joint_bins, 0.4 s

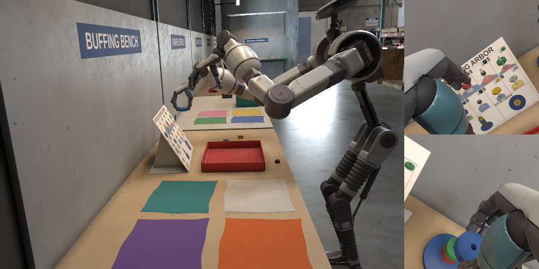R joints 77 14 -28 74 20 -84 21, 952 -140 221, 2 -2 -100, 100 1 2, 46, tips 21 24 153, 30 90 154, 5 91 154. L joints 85 32 -39 106 41 -104 42, 776 151 376, 0 0 -100, -100 0 0, 119, tips 22 14 152, 30 -130 154, 6 -130 154. Torso joints 488. Base. Camera 614 2005 586, 10 -96 -24, -99 -9 -5

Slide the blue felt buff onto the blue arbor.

142 120 128 87 128 150 117 68 128 128 128 128 128 128 128 128 128 128 128 128 128 128 128 128 255 128 128 128 128 128 128 128 128 128 128 128 128 128
